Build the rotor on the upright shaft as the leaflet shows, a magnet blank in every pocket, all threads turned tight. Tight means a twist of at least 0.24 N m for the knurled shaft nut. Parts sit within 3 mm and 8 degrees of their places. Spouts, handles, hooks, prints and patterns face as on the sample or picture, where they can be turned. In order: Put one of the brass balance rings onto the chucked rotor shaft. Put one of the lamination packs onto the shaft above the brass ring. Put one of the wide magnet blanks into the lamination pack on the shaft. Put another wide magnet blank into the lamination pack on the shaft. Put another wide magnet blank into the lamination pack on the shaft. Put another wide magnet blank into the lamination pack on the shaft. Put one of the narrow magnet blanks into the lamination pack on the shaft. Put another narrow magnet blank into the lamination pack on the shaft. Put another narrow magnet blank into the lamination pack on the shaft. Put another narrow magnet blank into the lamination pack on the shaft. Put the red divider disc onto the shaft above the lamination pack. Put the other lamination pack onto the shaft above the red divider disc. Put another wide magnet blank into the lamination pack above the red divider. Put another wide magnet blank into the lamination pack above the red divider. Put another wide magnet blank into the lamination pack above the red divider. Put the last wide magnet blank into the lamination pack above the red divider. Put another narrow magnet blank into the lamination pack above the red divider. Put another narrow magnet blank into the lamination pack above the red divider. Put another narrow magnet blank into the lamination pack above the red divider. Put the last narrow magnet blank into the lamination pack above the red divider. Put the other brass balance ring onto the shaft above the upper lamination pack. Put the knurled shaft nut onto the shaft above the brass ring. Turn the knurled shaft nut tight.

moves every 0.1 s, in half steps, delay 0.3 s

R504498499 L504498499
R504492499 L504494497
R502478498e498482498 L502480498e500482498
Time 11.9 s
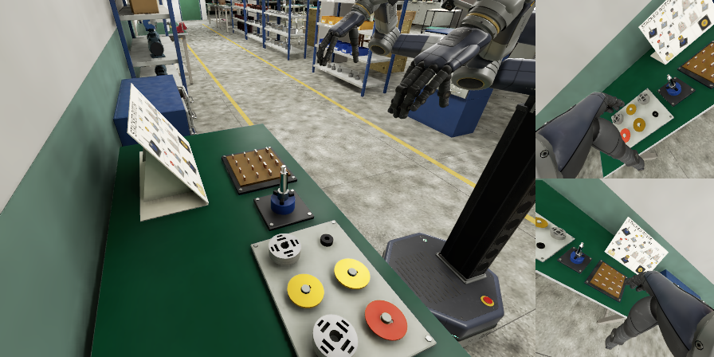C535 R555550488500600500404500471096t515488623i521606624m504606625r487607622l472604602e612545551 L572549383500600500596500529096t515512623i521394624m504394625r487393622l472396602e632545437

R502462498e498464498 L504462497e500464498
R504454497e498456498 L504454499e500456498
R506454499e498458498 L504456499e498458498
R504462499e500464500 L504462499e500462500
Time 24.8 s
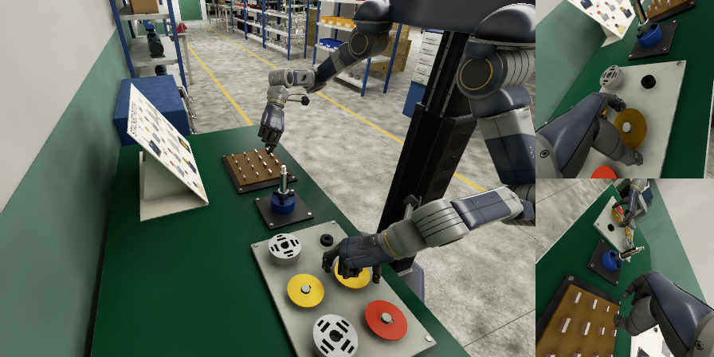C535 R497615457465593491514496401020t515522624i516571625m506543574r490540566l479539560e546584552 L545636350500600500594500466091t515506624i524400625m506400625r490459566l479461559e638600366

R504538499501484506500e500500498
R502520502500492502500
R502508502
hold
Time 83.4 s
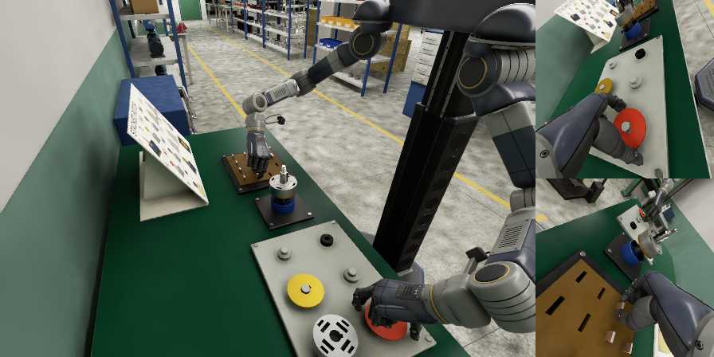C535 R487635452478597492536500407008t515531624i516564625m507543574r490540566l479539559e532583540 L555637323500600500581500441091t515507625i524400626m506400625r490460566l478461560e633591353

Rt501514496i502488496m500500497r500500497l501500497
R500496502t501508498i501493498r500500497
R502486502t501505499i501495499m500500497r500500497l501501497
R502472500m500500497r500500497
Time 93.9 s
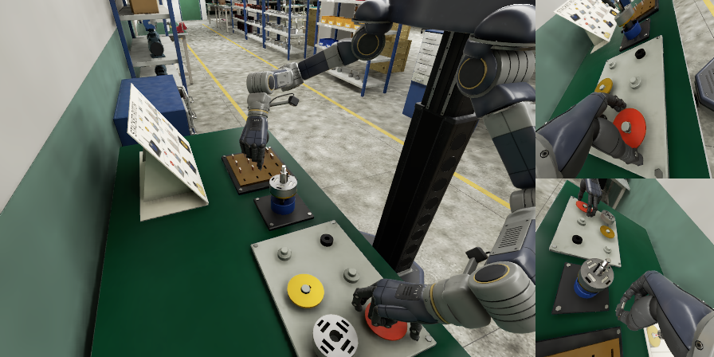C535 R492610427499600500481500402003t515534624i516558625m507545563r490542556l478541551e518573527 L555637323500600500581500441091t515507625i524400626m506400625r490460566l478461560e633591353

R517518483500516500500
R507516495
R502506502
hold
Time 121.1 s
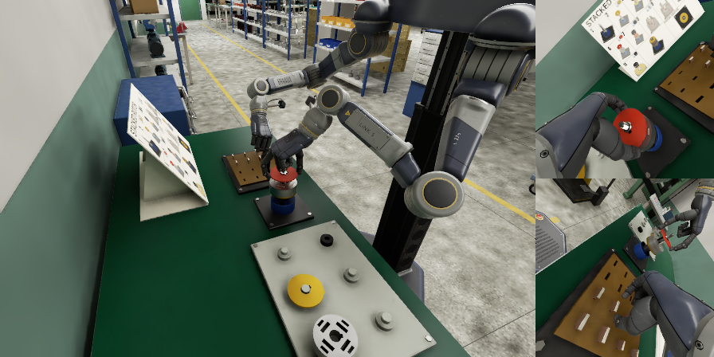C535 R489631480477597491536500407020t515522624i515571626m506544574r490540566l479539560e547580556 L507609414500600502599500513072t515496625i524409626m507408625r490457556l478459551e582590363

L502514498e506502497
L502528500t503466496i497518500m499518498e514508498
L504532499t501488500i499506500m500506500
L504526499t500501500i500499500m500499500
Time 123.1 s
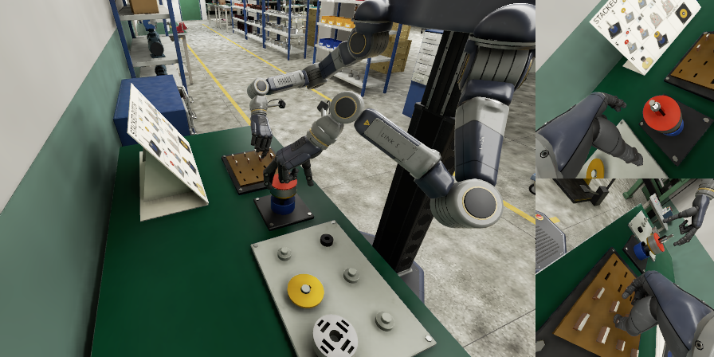C535 R489631480477597491536500407020t515522624i515571626m506544574r490540566l479539560e547580556 L511606394500600501600500502092t515507625i524400626m506400626r490460566l479460559e593589354

L522514401498516500500
L520514401498516500500
L520516399500516500500
L520518399500516500500e526484485
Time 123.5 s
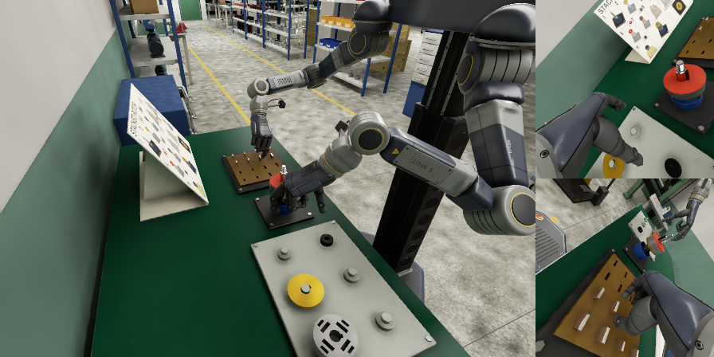C535 R489631480477597491536500407020t515522624i515571626m506544574r490540566l479539560e547580556 L516608372500600502600500490092t515507625i523400626m506400626r490460566l478461559e609590350

L522518401498516500500e519480483
L522520401498516500500e511482484
L520522403498516500500e502482486
L520524403498516500500e493480485
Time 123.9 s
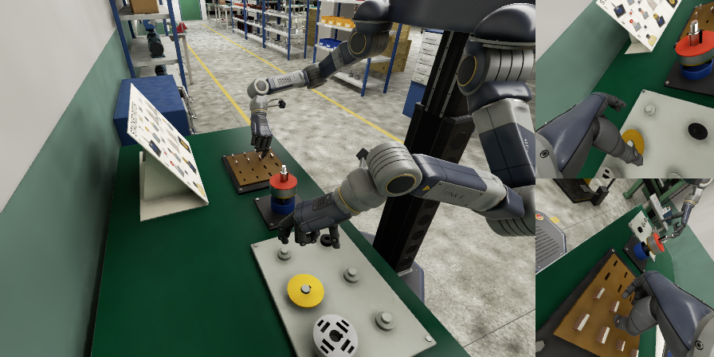C535 R489631480477597491536500407020t515522624i515571626m506544574r490540566l479539560e547580556 L519612353500600502598500480092t515507625i523400626m506400626r490460566l478461559e616588348

L519528406498516500500e487478484
L518530412498514500500e481476483
L516532426498512500500
L515532443498510500500
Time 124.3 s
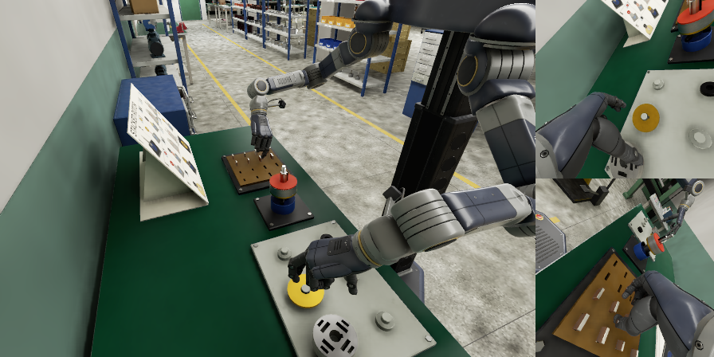C535 R489631480477597491536500407020t515522624i515571626m506544574r490540566l479539560e547580556 L523617331500600501595500469092t515507625i523400626m506400626r490460566l478461559e618584344

L509528468500508500500
L506522485
L502514498498502500500
L502504502
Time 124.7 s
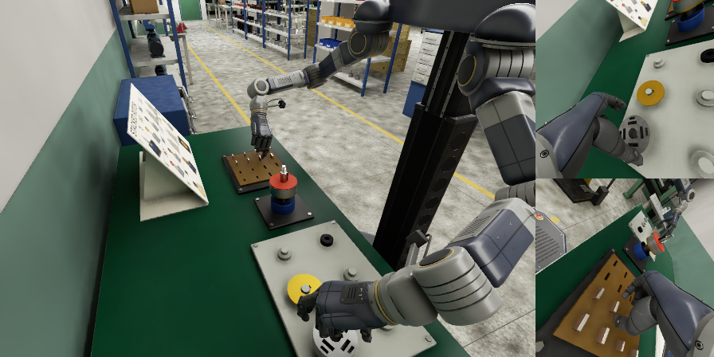C535 R489631480477597491536500407020t515522624i515571626m506544574r490540566l479539560e547580556 L527625313500600501591500459092t515507625i523400626m506400626r490460566l478461559e613580342

hold
hold
hold
hold
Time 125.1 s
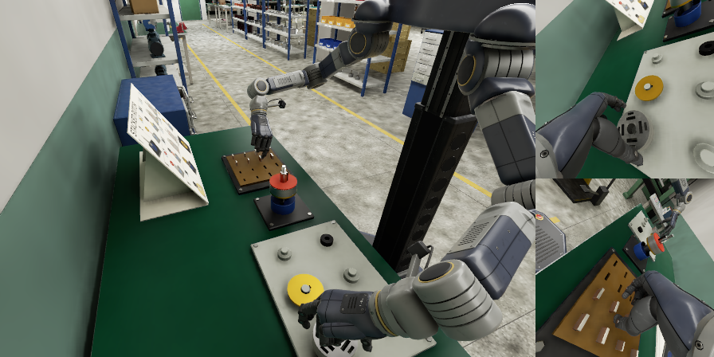C535 R489631480477597491536500407020t515522624i515571626m506544574r490540566l479539560e547580556 L527627312500600500591500458092t515507625i523400626m506400626r490460566l478461559e612580342

hold
L500498502
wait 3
L502514502
L503528504t500497500i500503500m500504500
L501528504t500490500i500511500m500511500
L500518502t500490500m500511500
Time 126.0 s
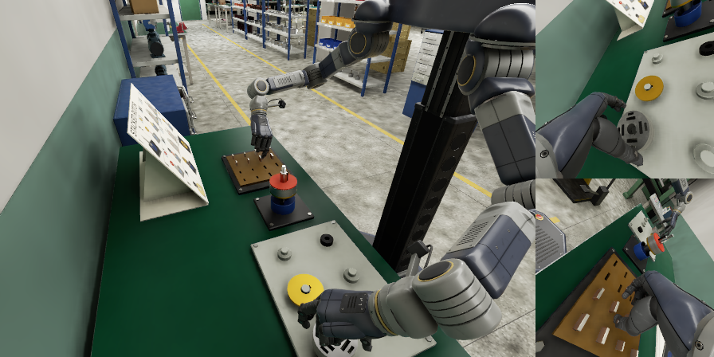C535 R489631480477597491536500407020t515522624i515571626m506544574r490540566l479539560e547580556 L527627313500600500591500458092t515507625i523400626m506400626r490460566l478461559e612580342

L502508502t500491499i501509499m500510499
L502502502t500495501i500501500m500503500
Lt501476500i499509501m500511499r500500498l501499498
Lt503458496i498518500m500519497r500500497
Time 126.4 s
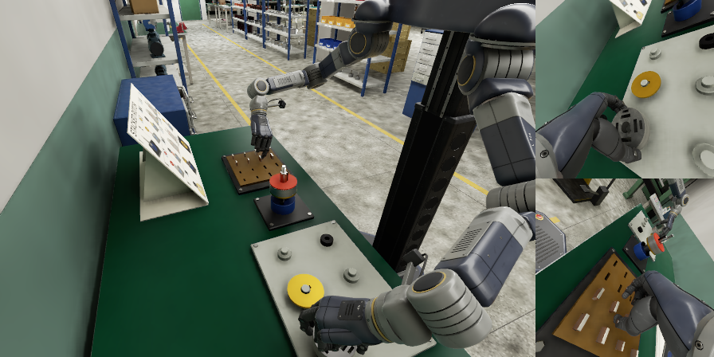C535 R489631480477597491536500407020t515522624i515571626m506544574r490540566l479539560e547580556 L527633313500600500591500458076t515500625i523409626m506409625r490460566l478461559e611582343

Lt503453493i498521499m500522496r500500497l501499497
Lt503453491i498524498m500525495r500500497
Lr500500497l500500498
Lr500500497l500500498
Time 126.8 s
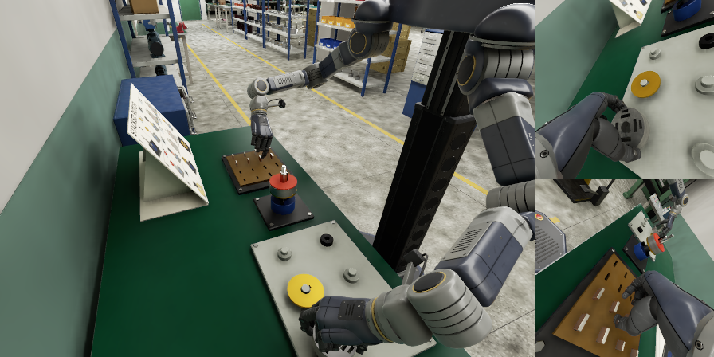C535 R489631480477597491536500407020t515522624i515571626m506544574r490540566l479539560e547580556 L527633313500600500591500458073t515498625i524410626m506409625r490460564l479460558e611582343

L502490502r500500497l500500498
L502478502
L499458508500498500500r500499497l500499498
L496440523500496500500e512486490
L493428552500494502500
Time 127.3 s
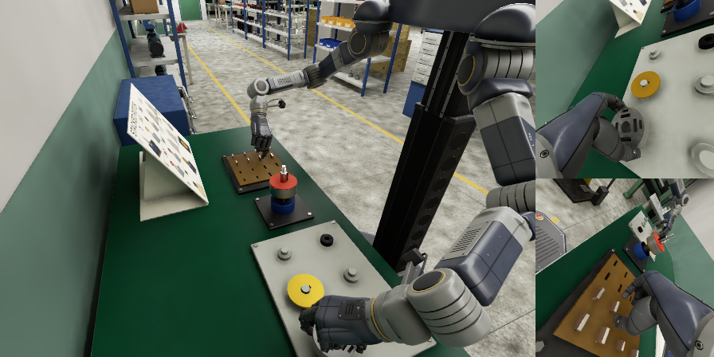C535 R489631480477597491536500407020t515522624i515571626m506544574r490540566l479539560e547580556 L527632313501600500591500458072t515497625i524410626m506409625r490460559l479460554e611582343

L488430575500490502500r500499499l500499498
L485440590500490500500
L481448594500490500500
L481452594500490500500r500498499e501506504
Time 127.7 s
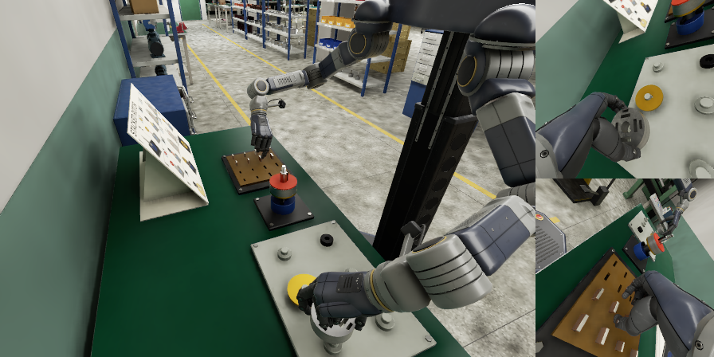C535 R489631480477597491536500407020t515522624i515571626m506544574r490540566l479539560e547580556 L525621320500600500592500461072t515497625i524410626m506410625r490459557l478459552e615581342

L482456596500490500500e494502501
L484458598500490500500e488502502
L484458600502490502500e480502501
L482462600502490500500e472498501
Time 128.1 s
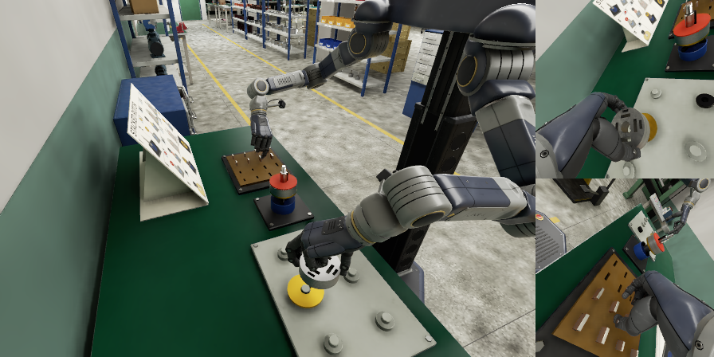C535 R489631480477597491536500407020t515522624i515571626m506544574r490540566l479539560e547580556 L522612337500600500595500468072t515497625i524410626m506410625r490458556l478458551e617583344

L482464600500490500500e462496500
L482466600500490500500e454494502
L482466600500490500500e447492501
L482468600500490500500e438488502
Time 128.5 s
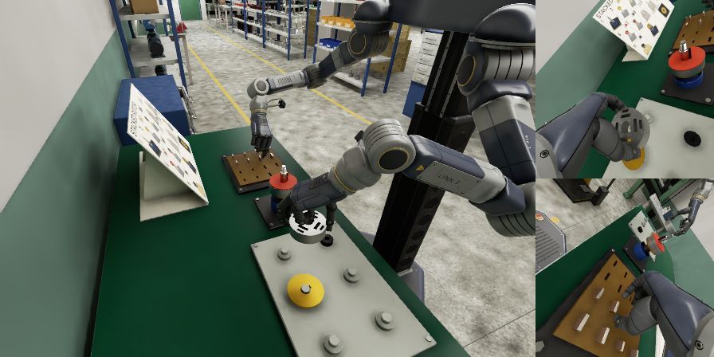C535 R489630480477597491536500407020t515522624i515571626m506544574r490540566l479539560e547580556 L517604361500600500597500476072t515497625i524410626m506410625r490457556l478458550e613584345

L484470600500490500500e432486507
L484472600500490500500e425484513
L482476600502490502500e420482521
L482482600502490502500e419484528
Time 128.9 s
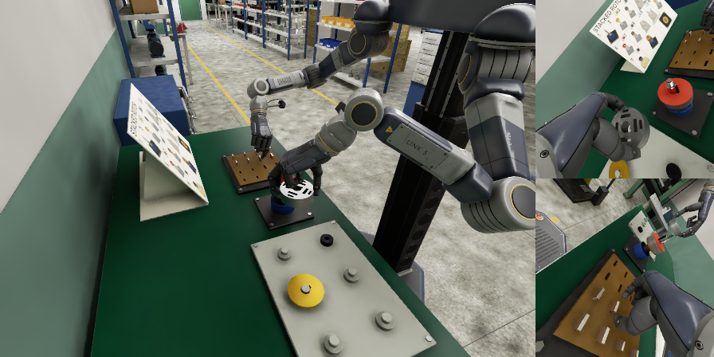C535 R489631480477597491536500407020t515522624i515571626m506544574r490540566l479539560e547580556 L513598383501600500599499483072t515497625i524410626m506410625r490457556l478458550e602582345

L485488594500490500500e423484535
L488500573500492500500e443492534
L492510550e468500526
L500508522500498500500e486504513
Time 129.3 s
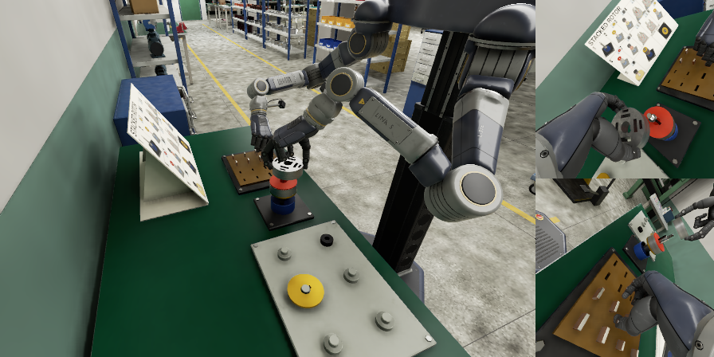C535 R489631480477597491536500407020t515522624i515571626m506544574r490540566l479539560e547580556 L509594405500600500600500491072t515497625i524410626m506410625r490457556l478458550e585579350

Le496500503
L504494497
R504498499
hold
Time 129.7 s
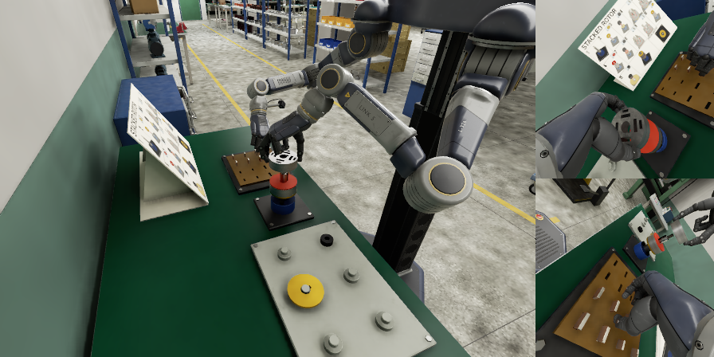C535 R488631481477597491536500407020t515522624i515571626m506544574r490540566l479539560e547580556 L507597414501600500600499494072t515497625i524410626m506410625r490457556l478458550e577579355

hold
hold
L504494497
hold
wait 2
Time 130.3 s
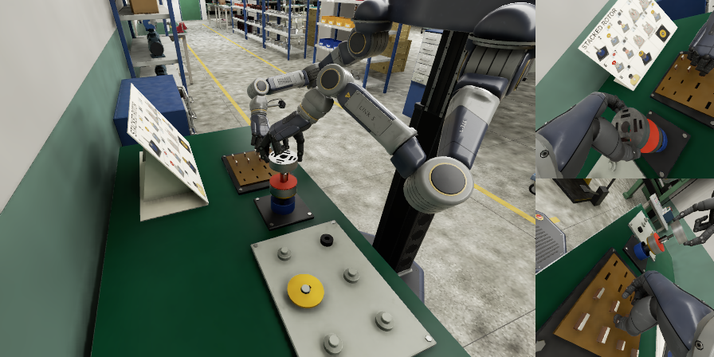C535 R489631480477597491536500407020t515522624i515571626m506544574r490540566l479539560e547580556 L507597414501600500600499494072t515497625i524410626m506409625r490457556l478458550e577579355

L504506501
L504518501
L504522499
L502516498500498502500
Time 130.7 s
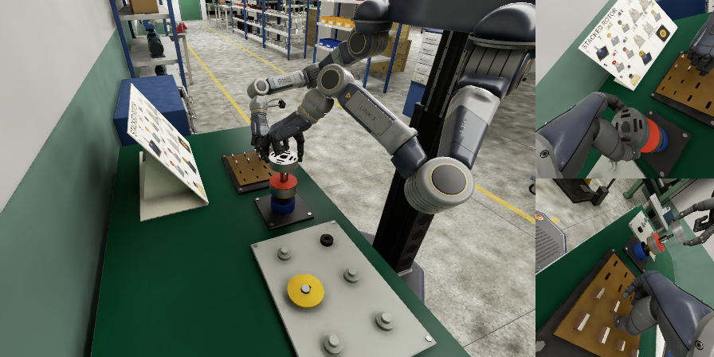C535 R489631480477597491536500407020t515522624i515571626m506544574r490540566l479539560e547580556 L507597414500600500600500494072t515497625i524410626m506409625r490457556l478458550e577579355

L502506498
hold
hold
hold
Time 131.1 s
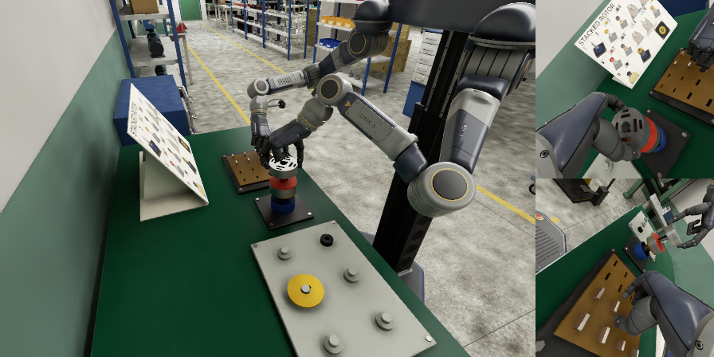C535 R489631480477597491536500407020t515522624i515571626m506544574r490540566l479539560e547580556 L507602414500600500600500494072t515497625i524410626m506409625r490457556l478458550e579582356

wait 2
L504494501
L506496501
L506500501
L504504499
L502504500
L502502500
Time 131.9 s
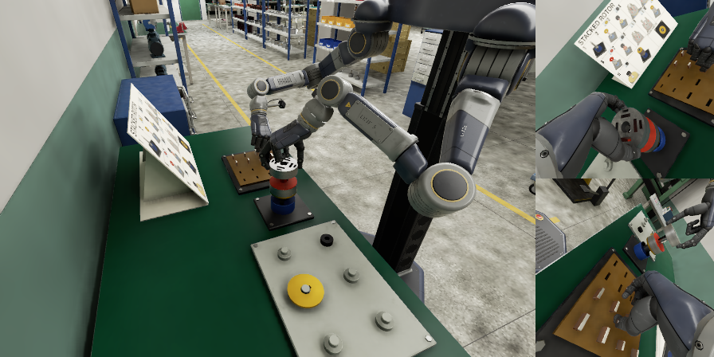C535 R489631480477597491536500407020t515522624i515571626m506544574r490540566l479539560e547580556 L507602414500600500600500494072t515497625i524410626m506409625r490457556l478458550e580582356

L504500499
hold
hold
hold
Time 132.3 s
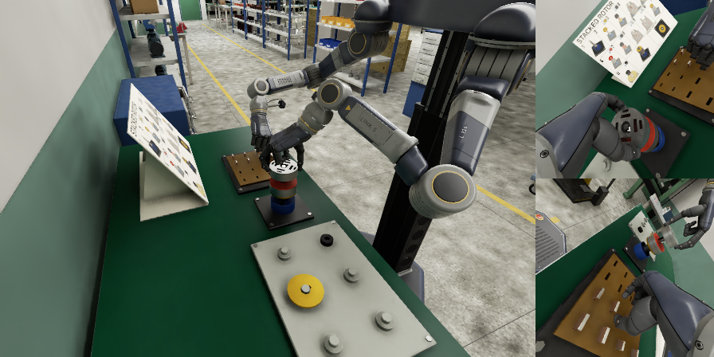C535 R489631480477597491536500407020t515522624i515571626m506544574r490540566l479539560e547580556 L507604414500600500600500494072t515497625i524410626m506410625r490457556l478458550e581583356

R504512499 L502508500e502500498
R504524499500502500500t500504500i499495500 L502526500t502464496i498518500m500519498e508506499
R502524500t500505500 L504528499t500488500i499506500m500506499
R502516502500500500500i500494500 L504520499500500500500t500501500i500499500m500499500
Rt500504500i500495500 L502508502t500502500i500498500m500498500
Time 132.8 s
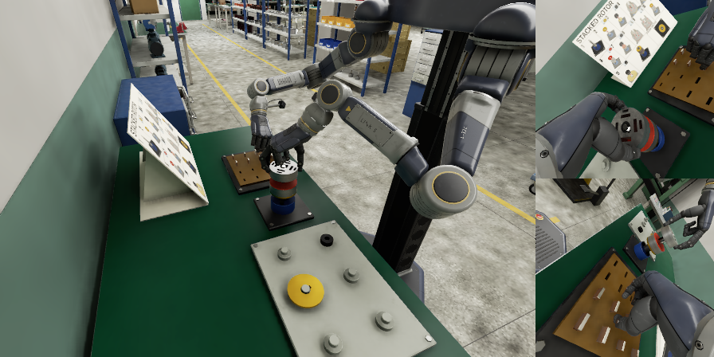C535 R489632480477597491536500407020t515522624i515571626m506544574r490540566l479539560e547581556 L507605414500600500600500494072t515497625i524410626m506409625r490457556l478458550e581584356

Rt500503500 Lt500503500i500497500m500497500
Rt500501500i500496499 L504500499t500503500i500496500m500496500
Rt501506498i502491497m500500499r500500498l500500498 Lt500506500i500494500m500493500r500502504l500502504
Rt501512496i502486495m500500497r500500497 Li500495500l500501503
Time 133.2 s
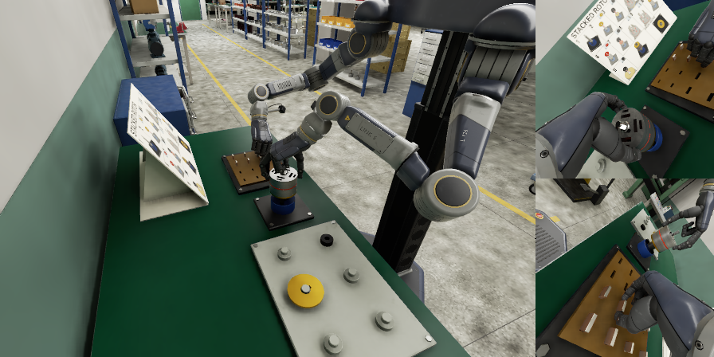C535 R489636481478597491536500407012t515528624i515565626m507544574r490540566l479539560e548582555 L507611414500600500600500494077t515500625i524408626m506407625r490457556l478458550e583586357

Rt501514496i502485495r500500497l501500497 Lr500502506l501502505
R502486500t501514496m500500497r500500497 Ll501501503
R502472498m500500497r500500497l501501497 L502494500r500500504
R505454491500506500500m500500497r500500497 L503474495r500500502l500500502
